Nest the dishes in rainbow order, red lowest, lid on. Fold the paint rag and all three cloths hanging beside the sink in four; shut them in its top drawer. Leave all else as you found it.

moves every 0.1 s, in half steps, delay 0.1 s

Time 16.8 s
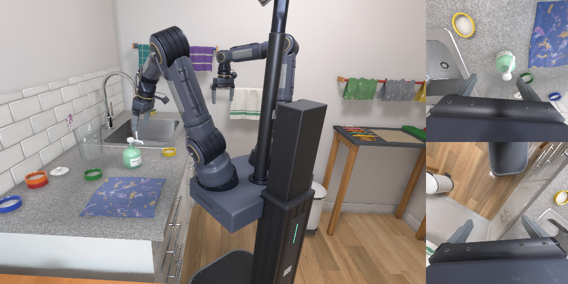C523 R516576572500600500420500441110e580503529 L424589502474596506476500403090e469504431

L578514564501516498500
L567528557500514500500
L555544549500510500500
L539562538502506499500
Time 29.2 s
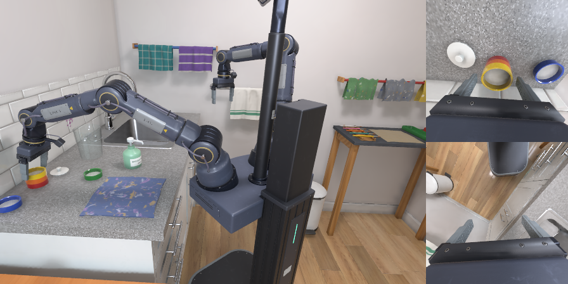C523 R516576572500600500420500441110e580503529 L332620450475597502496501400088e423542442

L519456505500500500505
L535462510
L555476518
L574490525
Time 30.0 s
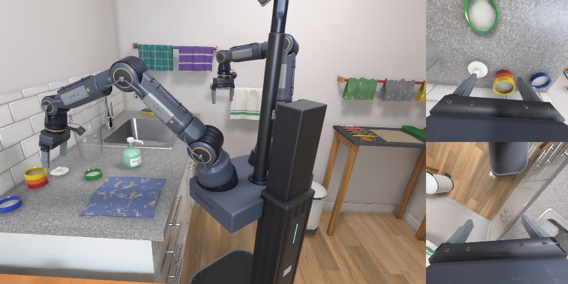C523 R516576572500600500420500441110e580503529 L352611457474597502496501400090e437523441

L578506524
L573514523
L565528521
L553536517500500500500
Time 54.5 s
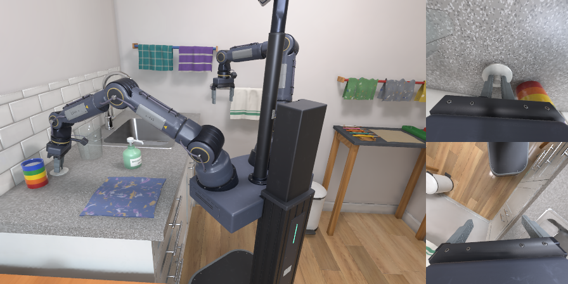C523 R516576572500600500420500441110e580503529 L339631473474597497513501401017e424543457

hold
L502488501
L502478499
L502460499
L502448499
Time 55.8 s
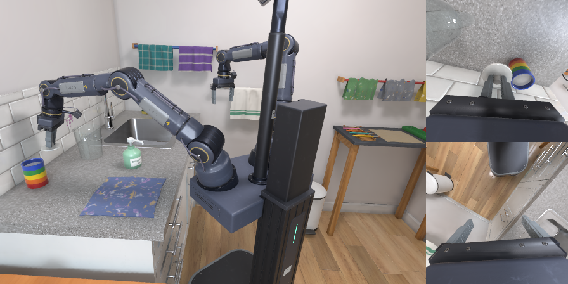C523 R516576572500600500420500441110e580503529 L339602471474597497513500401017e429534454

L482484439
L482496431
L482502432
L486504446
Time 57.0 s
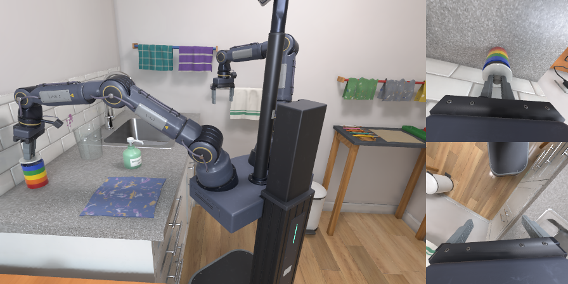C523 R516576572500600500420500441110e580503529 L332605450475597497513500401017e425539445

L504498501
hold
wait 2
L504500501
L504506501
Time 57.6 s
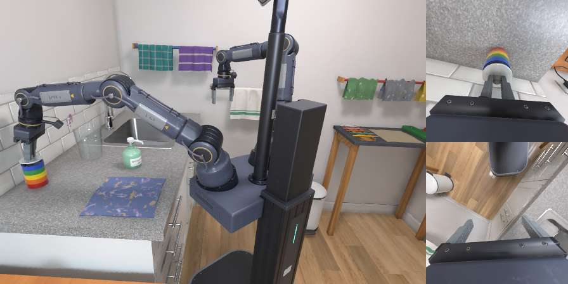C523 R516576572500600500420500441110e580503529 L332605450475597497513500401017e425539445

L504506501
L504504501
L502504501
L502504501
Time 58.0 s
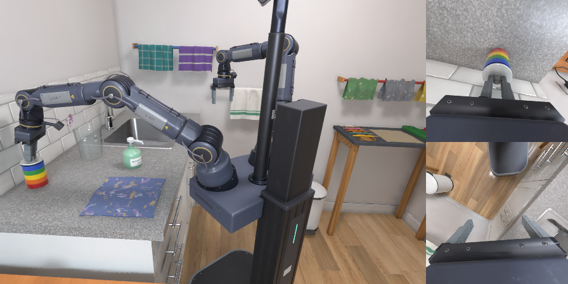C523 R516576572500600500420500441110e580503529 L332607450475597497513500401017e424539445

L502502499
L504502499
hold
hold
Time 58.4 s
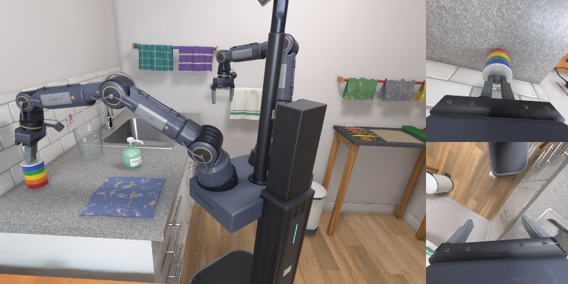C523 R516576572500600500420500441110e580503529 L332608450474597497513501401017e424539445

hold
hold
L502500499500500500523
hold
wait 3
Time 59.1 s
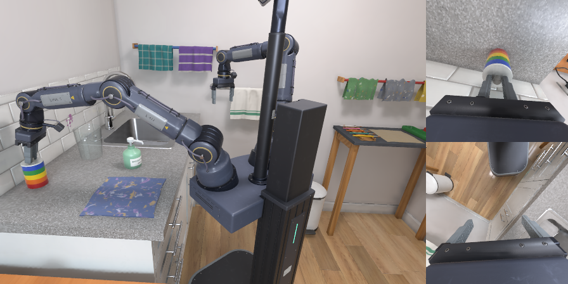C523 R516576572500600500420500441110e580503529 L332608450474597497513501401024e424539445

hold
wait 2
L504490499500500500496
L504478499
L502462499
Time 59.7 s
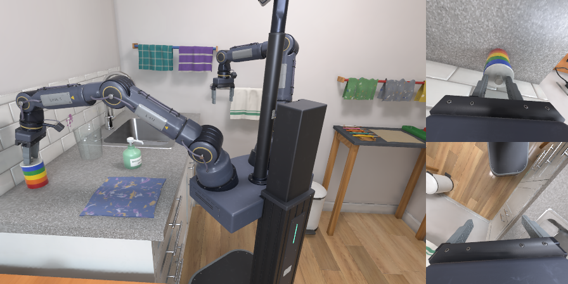C523 R516576572500600500420500441110e580503529 L332608450475597497513500401040e424539445

L507454496500500500508
L527458485e524466482
L548470470
L569482455
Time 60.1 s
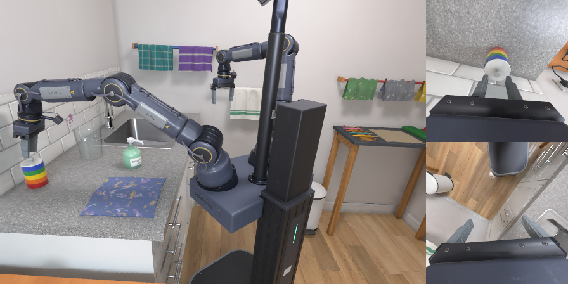C523 R516576572500600500420500441110e580503529 L334600449475597497513500401044e427535444

L583492449
L589496444
L589496444
L584498447500502500500
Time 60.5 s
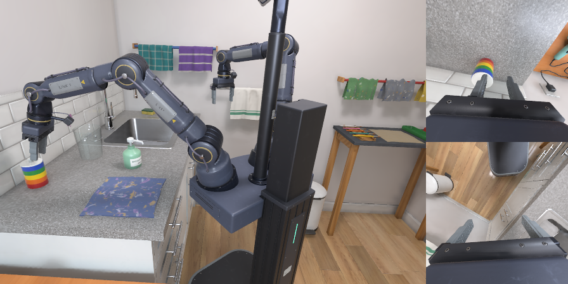C523 R516576572500600500420500441110e580503529 L350598439474597497513500401044e441520436

L581500450500506500500
L573502456499514498500
L560502463497520495500
L549506472497528495500
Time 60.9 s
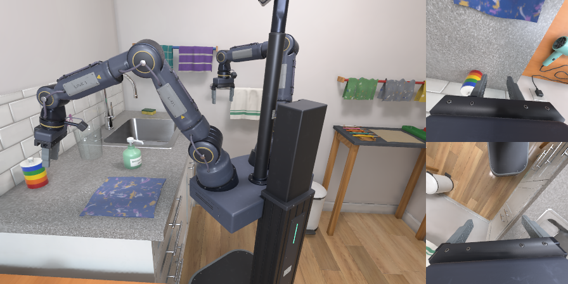C523 R516576572500600500420500441110e580503529 L366598429474597498508500400044e454511430

L540508478495534495500
L532508484495536495500
L526508489495536496500
L524508488497536497500
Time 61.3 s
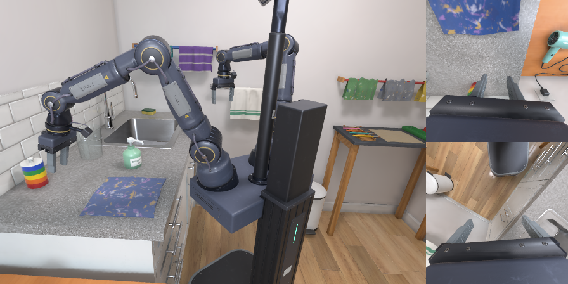C523 R516576572500600500420500441110e580503529 L375600424478597501485497401044e459509427

L526508489497536495500
L525508486495536495500
L524508488495536495500
L524508488495536495500
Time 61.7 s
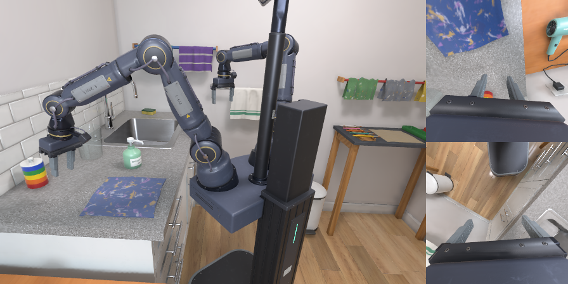C523 R516576572500600500420500441110e580503529 L380602421481598503459495409044e460509426

L526508489495538496500
L526508489497536497500
L524508488497536497500
L524508488495536495500
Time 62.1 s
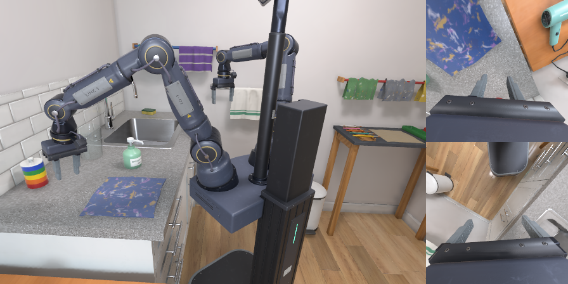C523 R516576572500600500420500441110e580503529 L385604419486599505435494424044e461508425

L525508486495536495500
L527510487495536495500
L524508488497536497500
L524508488497538497500
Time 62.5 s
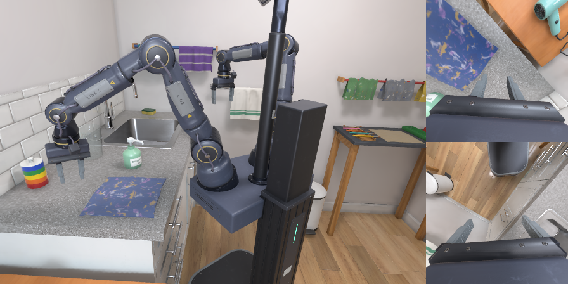C523 R516576572500600500420500441110e580503529 L389607417491599505417495444044e461508425

L524508488495536496500
L527508487495536495500
L525508486495536495500
L525508486495536496500
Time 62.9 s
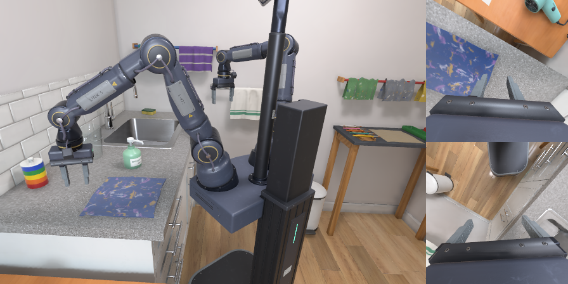C523 R516576572500600500420500441110e580503529 L394609415494600504406496466044e462508424

L524508488497534497500
L522506490497530497500
L517506490497526497500
L513504491497518497500
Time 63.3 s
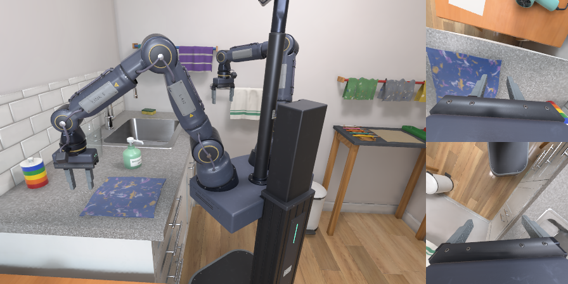C523 R516576572500600500420500441110e580503529 L399611412498600502400499494044e463508424

L510502494499512498500
hold
hold
L502498499
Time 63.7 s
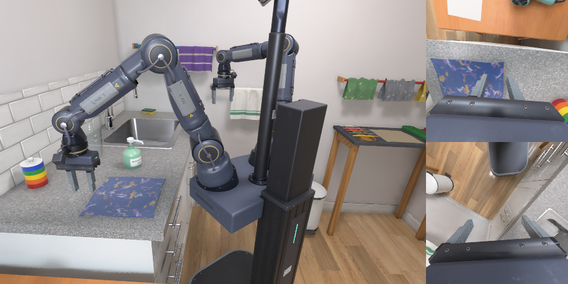C523 R516576572500600500420500441110e580503529 L400612411500600500400500504044e463508424

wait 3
L502498501
L501498502 B500500501
L500498506500502500500 B500500502
L500498508 B499501503
L502498509 B499501504
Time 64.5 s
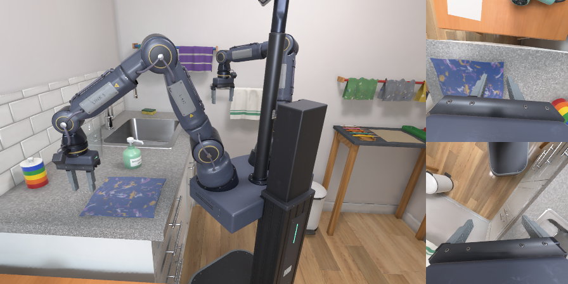C523 R516576572500600500420500440110e580503529 L400612411500600500400500504044e463508424

L501498511500502500500 B499501505
L500498515 B499501506
L497498518500504500500 B499501507
L496500520 B499501508
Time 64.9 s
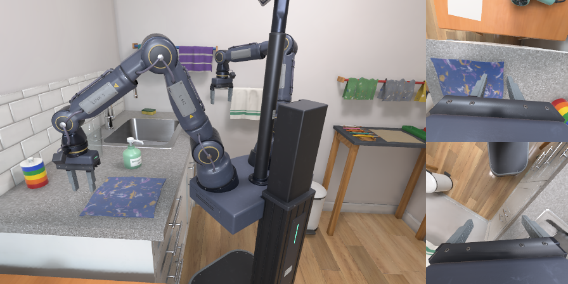C523 R514576571500600500421500439110e579503529 L400612411500600500400500504044e463508422

L498498522499504502500 B498502510
L497498524499504502500 B498502511
L497498526502504501500 B498502511
L496500530500504500500 B498502512
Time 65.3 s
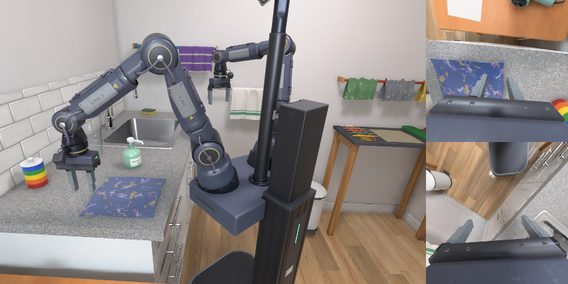C523 R510576568500600500423500437110e577503529 L400612411500600500400500504044e464508420

L495498532500506500500 B498502513
L495498534500506500500 B498502514
L494498536500506500500 B497503515
L493498540500506500500 B497503516
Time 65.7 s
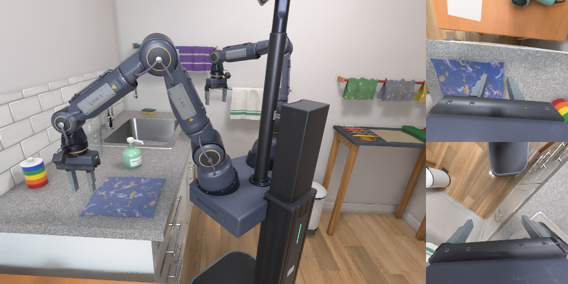C523 R506576566500600500425500434110e574503529 L400612411500600500400500504044e464508416

L493498538502506501500 B497503516
L494498542502506501500 B497503517
L493498546500508500500 B497503519
L491500545500508500500 B497503519
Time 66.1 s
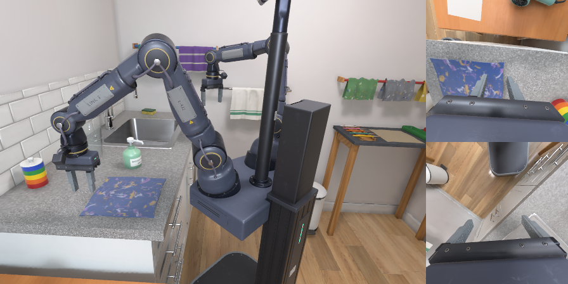C523 R500576562500600500429500430110e570503529 L400612410500600501400500504044e465509411

L491498547500506500500 B497503519
L492498550500508500500 B496503520
L492498552500508500500 B496504521
L490498551500508500500 B496504522
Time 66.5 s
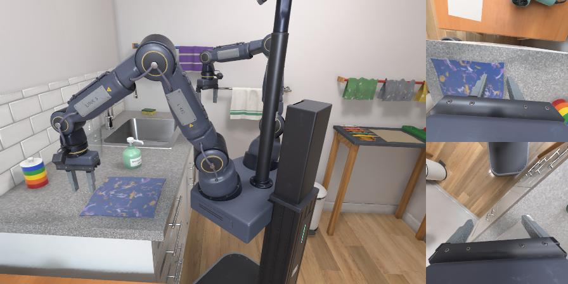C523 R494576557500600500433500426110e566503528 L401612410501600500400501504044e465509405

L489498553499508502500 B496504522
L490498557501510502500 B496504523
L490498556502510501500 B496504523
L488498557500508500500 B496504524
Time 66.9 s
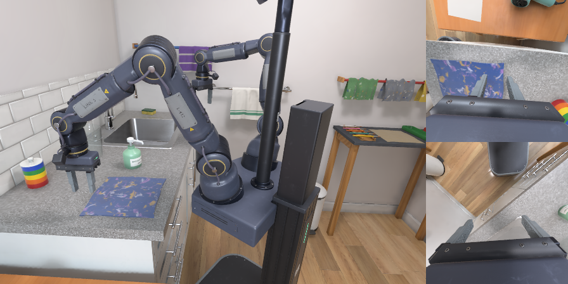C523 R489576552500600500437500422110e561503527 L401612410500600500400500504044e466510399

L489500559500508500500 B496504523
L489498559500510500500 B496504524
L489498559500510500500 B496504525
L489498561500510500500e477512508 B496504525
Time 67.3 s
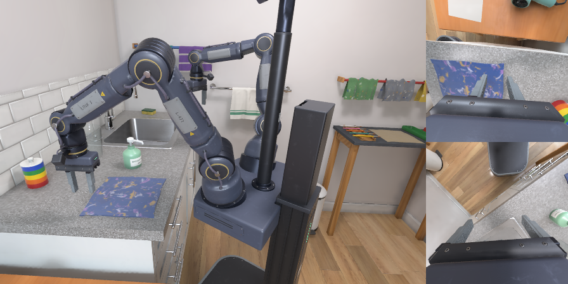C523 R481576544500600500444500417110e556503525 L400612409500600500400500503044e465512394

L487500561500510500500 B496504524
L487498561500510500500 B495504525
L488498563502510501500 B495504526
L488498563502510501500 B495504526
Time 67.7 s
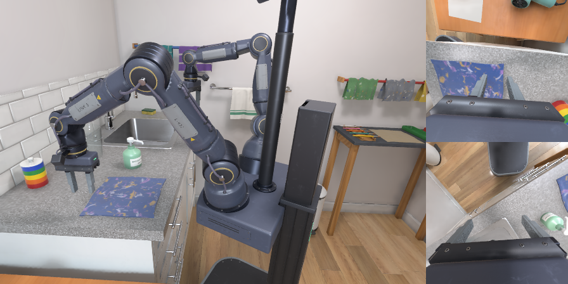C523 R475576537500600500450500413110e551503523 L400612409500600500400500503044e465514388

L488498563500510500500 B496505526
L488498565499510502500 B496505526
L486498563499510502500 B496504526
L488498563500510500500 B495504526
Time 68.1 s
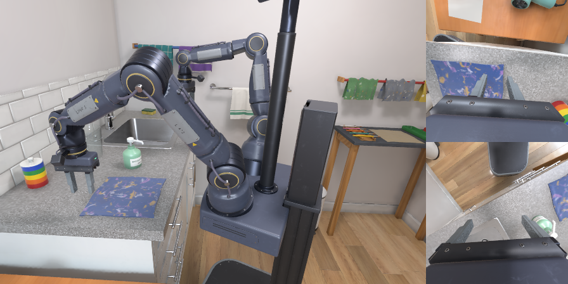C523 R468576528500600500457500410110e546503521 L400612409500600500400500503044e465517383

L489498561500508500500 B495504525
L489498559500508500500 B495504525
L486498563502510501500 B496505526
L487498561502510501500 B496505524
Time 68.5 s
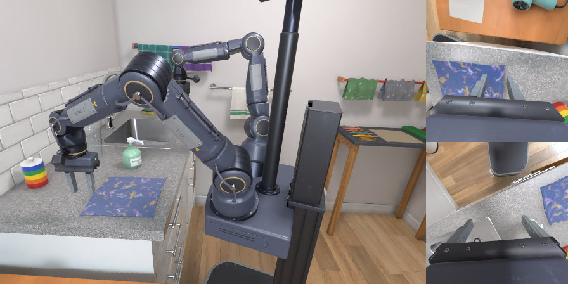C523 R464576520500600500463500407110e541503518 L401612408500600500400500502044e465519379

L487500559500510500500 B496504524
L489498559499510502500 B496504524
L490498557499510502500 B496504524
L488498557500508500500 B496504523
